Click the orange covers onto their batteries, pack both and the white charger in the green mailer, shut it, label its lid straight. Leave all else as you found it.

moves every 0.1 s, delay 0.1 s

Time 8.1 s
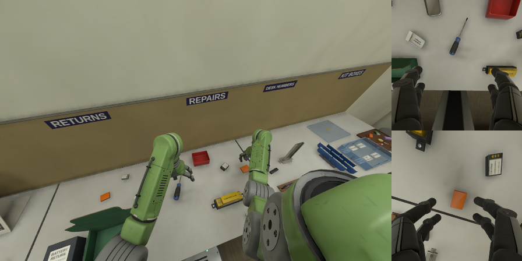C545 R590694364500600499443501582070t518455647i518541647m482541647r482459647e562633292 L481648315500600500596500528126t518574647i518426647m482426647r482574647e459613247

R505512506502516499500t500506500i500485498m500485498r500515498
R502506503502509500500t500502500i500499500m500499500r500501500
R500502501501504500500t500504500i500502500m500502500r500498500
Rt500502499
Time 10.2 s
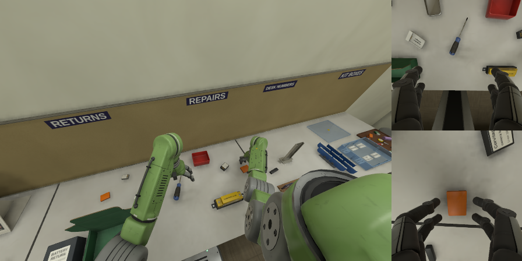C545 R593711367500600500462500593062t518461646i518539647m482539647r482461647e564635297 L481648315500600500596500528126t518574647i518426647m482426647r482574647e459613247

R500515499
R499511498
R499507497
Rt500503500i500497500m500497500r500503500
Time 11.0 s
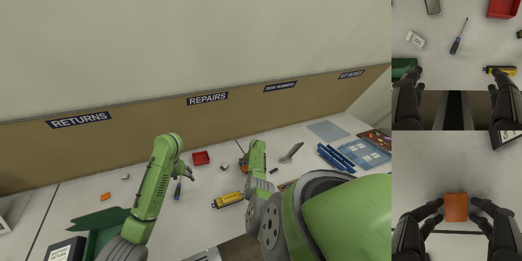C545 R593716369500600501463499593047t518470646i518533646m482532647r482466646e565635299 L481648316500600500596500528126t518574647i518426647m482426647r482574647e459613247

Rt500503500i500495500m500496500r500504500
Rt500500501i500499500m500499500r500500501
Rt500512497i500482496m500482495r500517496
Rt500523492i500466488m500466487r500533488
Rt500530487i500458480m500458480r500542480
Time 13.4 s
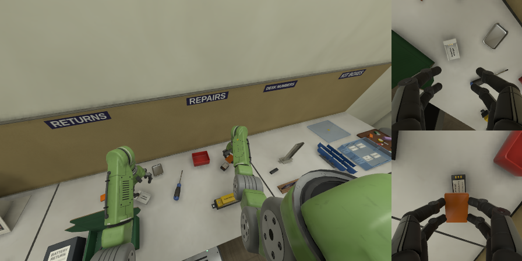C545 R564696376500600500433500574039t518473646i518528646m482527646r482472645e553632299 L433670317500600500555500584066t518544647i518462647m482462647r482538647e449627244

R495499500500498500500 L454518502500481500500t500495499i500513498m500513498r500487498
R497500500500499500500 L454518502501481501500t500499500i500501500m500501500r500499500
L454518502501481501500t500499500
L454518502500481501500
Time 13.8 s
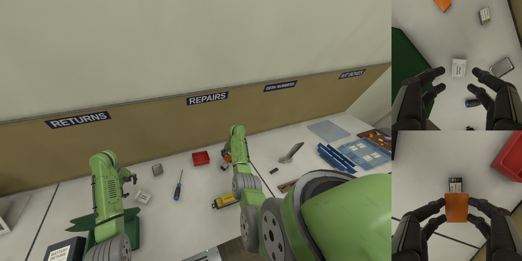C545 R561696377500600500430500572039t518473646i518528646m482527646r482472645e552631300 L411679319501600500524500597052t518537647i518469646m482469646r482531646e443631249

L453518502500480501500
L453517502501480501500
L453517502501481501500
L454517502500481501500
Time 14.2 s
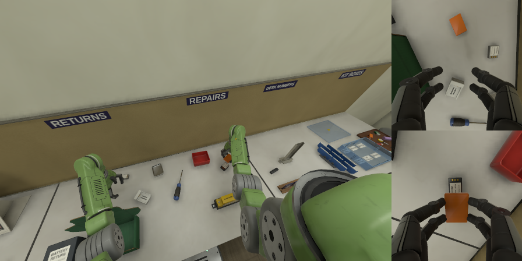C545 R561696377500600500430500572039t518473646i518528646m482527646r482472645e553631300 L391687320501600500495500600055t518536647i518465647m482465647r482535647e434632255

L454517503500481501500
L455517503501481501500
L457516502501482501500
L467512502500486501500
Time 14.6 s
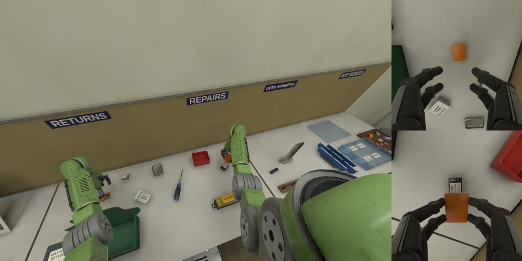C545 R561696377500600500430500572039t518473646i518528646m482527646r482472645e553631300 L371695321501600500467501594055t518536647i518465647m482465647r482535647e422630262

L477507501500490502500
L489503500
L498500500501499501500
hold
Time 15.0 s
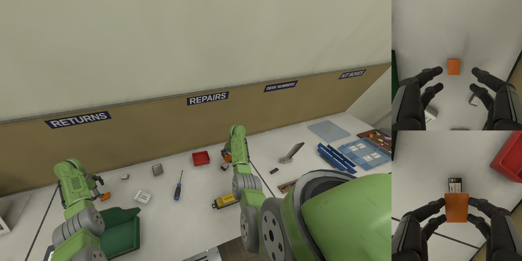C545 R561696377500600500430500572039t518473646i518528646m482527646r482472645e553631299 L362698321500600500455501590055t518536647i518465647m482465647r482535647e416627266

L501499499
hold
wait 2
R500500499
R501500499
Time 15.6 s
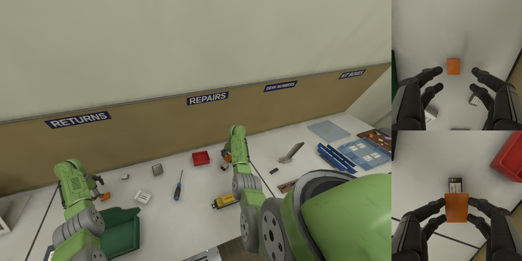C545 R561696377500600500430500572039t518473646i518528646m482527646r482472645e553631300 L362698322500600500456500590055t518536647i518465647m482465647r482535647e415627266

hold
hold
hold
R496507496498499499500
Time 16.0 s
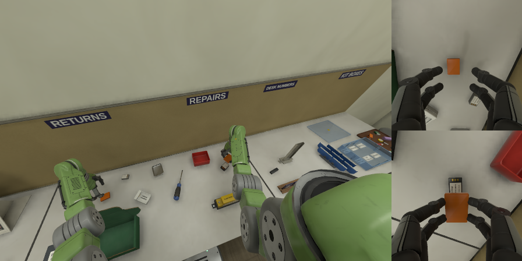C545 R561696377500600500430500572039t518473646i518528646m482527646r482472645e553631300 L362698322500600500456500590055t518536647i518465647m482465647r482535647e415627266

R492515493495498499500
R490520491493498499500
R491521492492498499500 L501499499
R494519494495499499500
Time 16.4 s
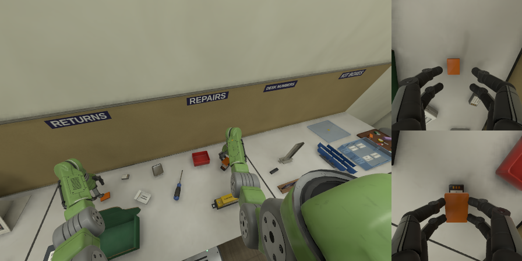C545 R558703374502600492429507570039t518473646i518528646m482527646r482472645e552631302 L362698322500600500456500590055t518536647i518465647m482465647r482535647e415627266

R497514497
R499511497
R500508498m500472490
R501506498
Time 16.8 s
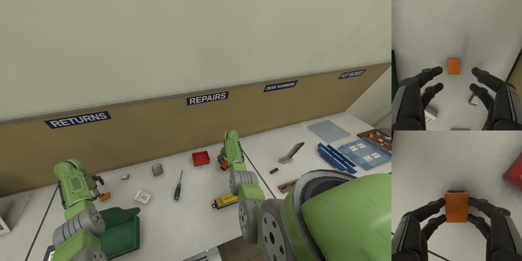C545 R557709373502599489428510569039t518473646i518528646m482527646r482472645e551631304 L362698321500600500456500590055t518536647i518465647m482465647r482535647e416627265

R500503499
R500501498
R500500497
R500500496
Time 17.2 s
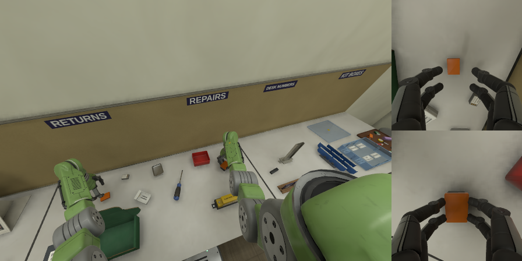C545 R557710372502599489428509569039t518473646i518528646m482527646r482472645e551631304 L362698322500600500456500590055t518536647i518465647m482465647r482535647e415627265

R500499495
R501499495501500500500
R501500495502500501500
R500501495503500501500
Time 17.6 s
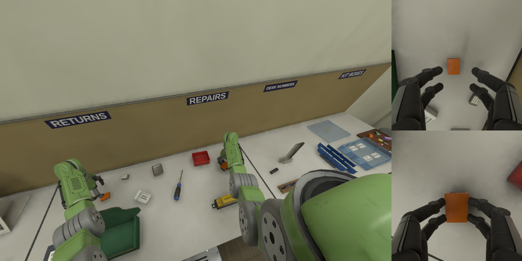C545 R557711371502599490428509569039t518473646i518528646m482527646r482472645e551633302 L362698322500600500456500590055t518536647i518465647m482465647r482535647e415627265

R500500496504500501500
R501500497504500501500
R501500498504500501500
R501501498504500500500
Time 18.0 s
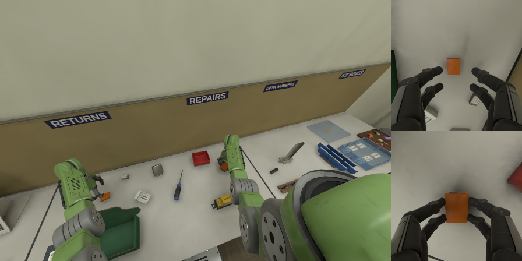C545 R557711370501600495428504569039t518473646i518528646m482527646r482472645e551635297 L362698322500600500456500590055t518536647i518465647m482465647r482535647e415627266

R501501497504500500500
R500502498
R500502499502500501500
hold
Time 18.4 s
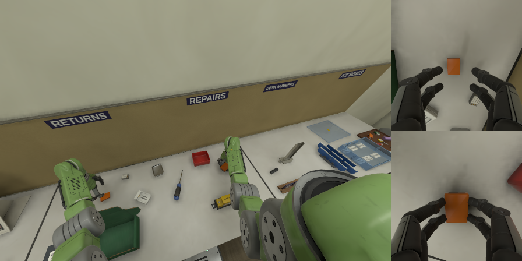C545 R557712370501600500428501570039t518473646i518528646m482527646r482472645e551637293 L362698322500600500456500590055t518536647i518465647m482465647r482535647e415627266

hold
hold
R501502499
R501504499
R501507498
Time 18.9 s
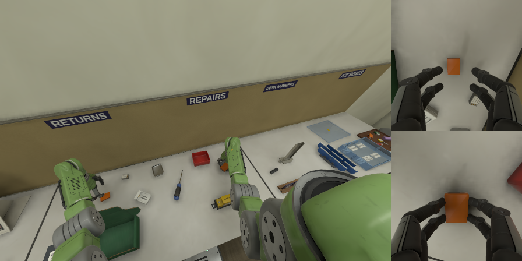C545 R557712370500600501428499569039t518473646i518528646m482527646r482472645e551638293 L362698322500600500456500590055t518536647i518465647m482465647r482535647e415627266

R501510498
R501513498
R500516498i500471490m500471489
R501517498
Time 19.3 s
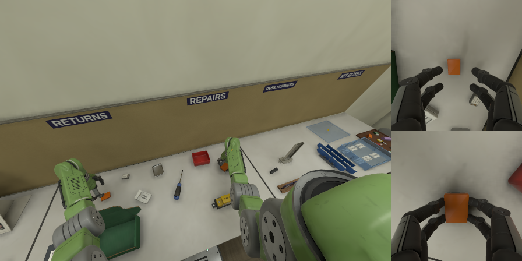C545 R557713371500600502428499570039t518473645i518527645m482526646r482472645e551638295 L362698323500600501456500590055t518536647i518465647m482465647r482535647e416627267

R501518498t500522492i500469488m500469487r500532488
Rt500524492i500468487m500467487r500534487
hold
Rt500526491i500467487m500466486r500536486
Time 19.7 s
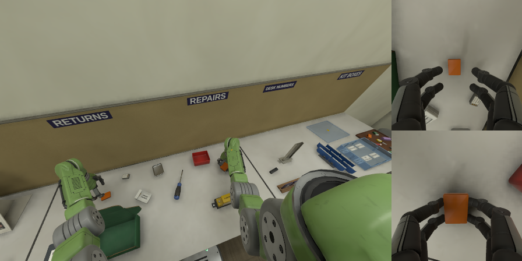C545 R557714372500600502428499570038t519472645i518526644m482525645r482471645e552638297 L363698323500600501456500590055t518536647i518465647m482465647r482535647e416627268

R501516497i500466487
R501511496
R501506496
R501501497
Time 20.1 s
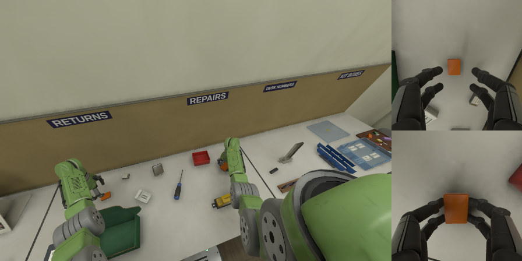C545 R557713372500600502428499569038t519472645i518526645m482525645r482471645e551638296 L363698323500600500456500590055t518536647i518465647m482465647r482535647e416627267

R501496497
R501488497
R501479498
R500468498t500524492i500467487m500467486r500534487
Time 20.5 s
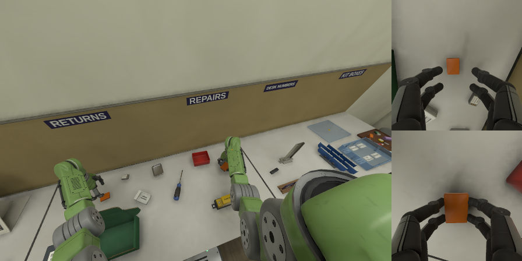C545 R557710369500600501428499569038t519473646i518527645m482526645r482472645e551638292 L362698321500600500456500590055t518536647i518465647m482465647r482535647e415627265

R500462498
R500466499
R500474500t500523492i500468487m500468487r500533488
R500485500t500522492i500469488m500469488r500532488
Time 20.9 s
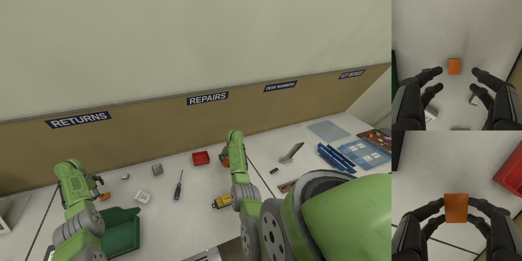C545 R557696370500600501428499570038t519472646i518527645m482526645r482472645e551636292 L362698322500600500456500590055t518536647i518465647m482465647r482535647e415627266

hold
Ri500470489r500531489
hold
R501499499
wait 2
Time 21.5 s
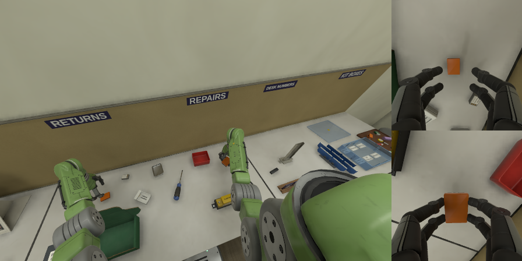C545 R556694369500600501428499569039t519472646i518527645m482526645r482471646e551635292 L362698322500600500456500590055t518536647i518465647m482465647r482535647e415627266

R502500499
hold
R501499499
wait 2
L501501498
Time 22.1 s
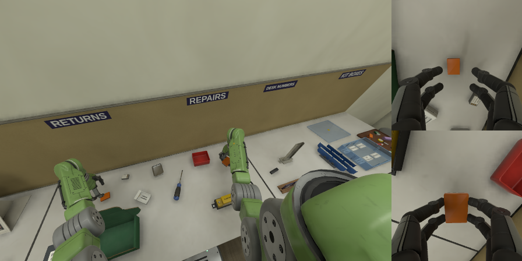C545 R557694369500600501428499569039t519472646i518527645m482526645r482471646e551635292 L362698322500600500456500590055t518536647i518465647m482465647r482535647e415627266

L502508497500499500500
L503517496500498500500
L503525495500497500500
L503530495500497500500
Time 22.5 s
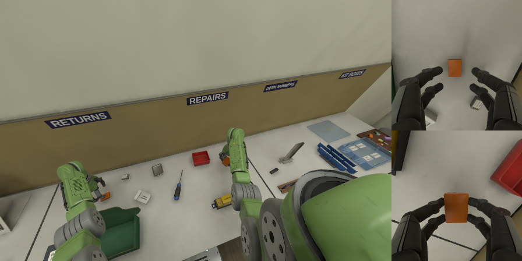C545 R557694370500600501428499569039t519472646i518527645m482526645r482471646e551635292 L363703321500600500454500589055t518536647i518465647m482465647r482535647e416628265

L503526496
L502520498
L501515499
L501512499
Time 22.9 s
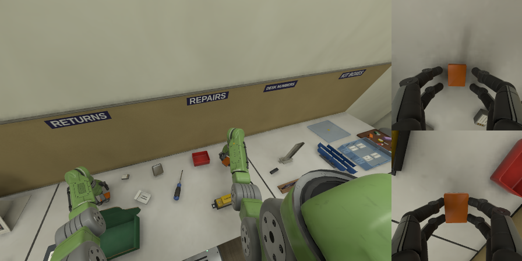C545 R557694369500600501428499569039t519472646i518527645m482526645r482471646e551635292 L364714320500600500452500588055t518536647i518465647m482465647r482535647e415629266

L501506499
Lt500497500i500504500m500504500r500497500
Lt500491500i500509500m500509500r500492500
Lt500488500i500512500m500512500r500488500
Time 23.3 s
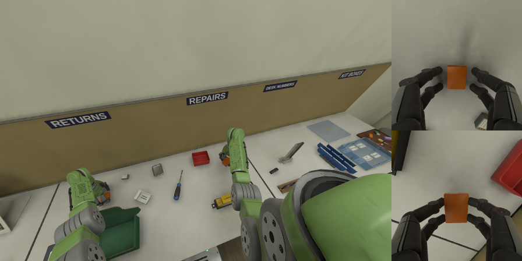C545 R557694370500600501428499569039t519472646i518527645m482526645r482471646e550635292 L363715320500600500452500588053t518534647i518465647m482465647r482534647e414629267

Lt500496499i500507499m500507499r500494499
Lt500486496i500522494m500521494r500479494
Lt500476490i500535485m500535485r500465485
Lt500468486i500542478m500542478r500457478
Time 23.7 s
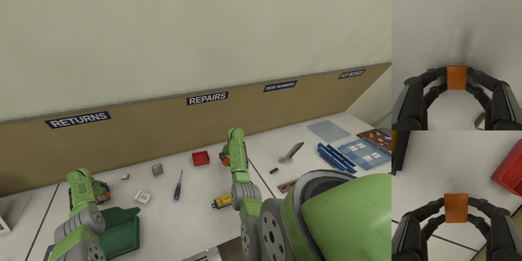C545 R557694370500600501428499569039t519472646i518527645m482526645r482471646e550635292 L363716320500600500452500588033t518525646i518476645m482476645r482525645e414629267

R500499499 Lt500470486i500540479m500541479
Lt500472488i500539481m500539481r500461481
Lt500474488i500537482m500537482r500463482
Lt500475489i500536483m500536483r500464483
L501500498t500476490i500535484m500535484r500465484
L501491498i500534485m500534485r500466485
L501480498
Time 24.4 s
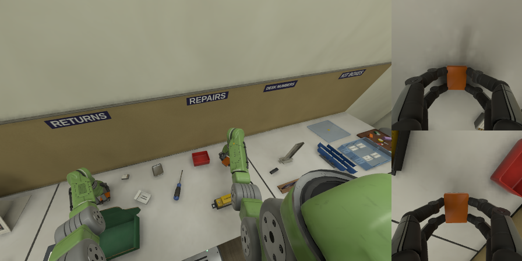C545 R557694370500600501428499569039t519472646i518527645m482526645r482471646e551635292 L363716320500600500452500588031t518523645i518476645m482476645r482523645e414629267

L501466499
L505459500500501500500r500467485
L514464506500505500500i500533485m500533485
L523475511500510500500
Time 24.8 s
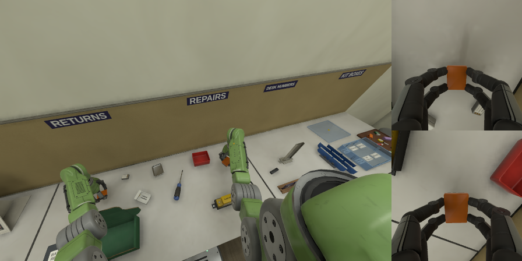C545 R557694369500600501428499569039t519472646i518527645m482526645r482471646e551635292 L364704320500600500453500588031t518523645i518476645m482476645r482523645e417630264

L532487516499514499500t500477491m500533486
L537495519499516499500
L538499519500516500500
L535499517500515500500
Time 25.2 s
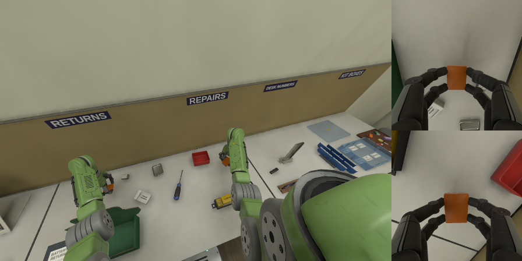C545 R557694370500600501428499569039t519472646i518527645m482526645r482471646e551635292 L377697327500600500470500595031t518523645i518476645m482476645r482523645e423630265

L528499513500512499500
L519499509500508499500
L510500503500504500500
hold
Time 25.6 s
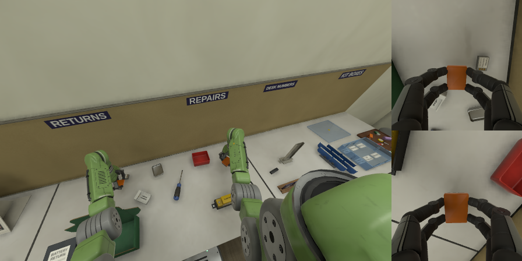C545 R557694370500600501428499569039t519472646i518527645m482526645r482471646e550635292 L389697333500600499487501599031t518523645i518476645m482476645r482523645e428631267

L500499499
hold
hold
hold
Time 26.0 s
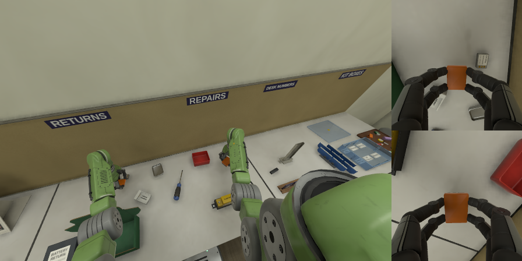C545 R557694370500600501428499569039t519472646i518527645m482526645r482471646e551635292 L390697333500600499489501599031t518523645i518476645m482476645r482523645e429631267

hold
B501501500
B501503500
B502505500
B503506501
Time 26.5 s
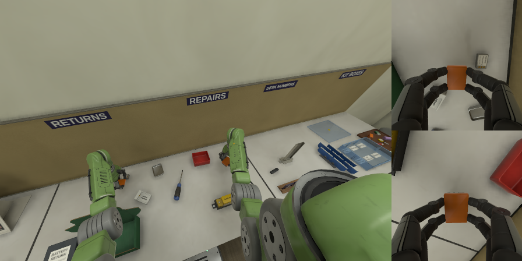C545 R556694370500600501428499569039t519472646i518527645m482526645r482471646e550635292 L389697333500600499489500599031t518523645i518476645m482476645r482523645e428631267

B504506501
B504507501
B504508500
B504509501
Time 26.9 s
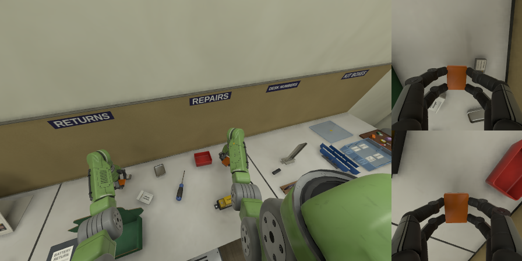C545 R557694370500600501428499569039t519472646i518527645m482526645r482471646e551635292 L390697333500600499489501599031t518523645i518476645m482476645r482523645e429631267

Rt500521493i500470488m500470488 B505509501
B505510501
B504509500
B504509501
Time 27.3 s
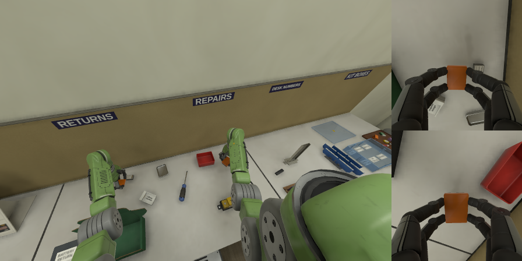C545 R557694370500600501428499569039t519472646i518527645m482526645r482471646e551635292 L389697333500600499489500599031t518523645i518476645m482476645r482523645e429631267

B504508501
L501499499 B504507501
B503506500
B502505500
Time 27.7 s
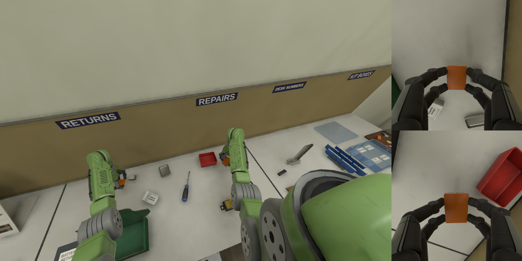C545 R557694370500600501428499569039t519472646i518527645m482526645r482471646e551635292 L390697333500600499489501599031t518523645i518476645m482476645r482523645e430631267

B502503500
hold
B500501500
B500502500
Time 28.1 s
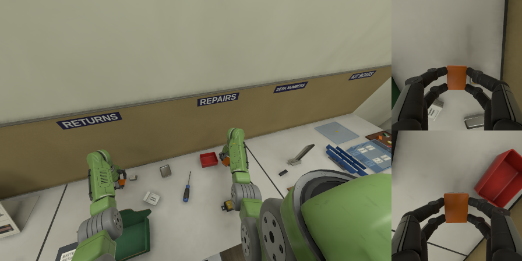C545 R557694369500600501428499569039t519472646i518527645m482526645r482471646e551635292 L390697333500600499489501599031t518523645i518476645m482476645r482523645e429631267

B502504501
B503506501
B504508501
B504509500
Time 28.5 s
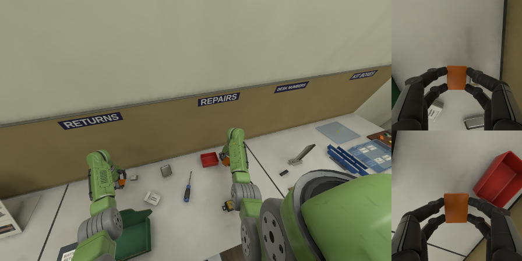C545 R556694370500600501428499569039t519472646i518527645m482526645r482471646e550635292 L389697333500600499489500599031t518523645i518476645m482476645r482523645e429631267

B505508500
B504507501
B503506501
hold
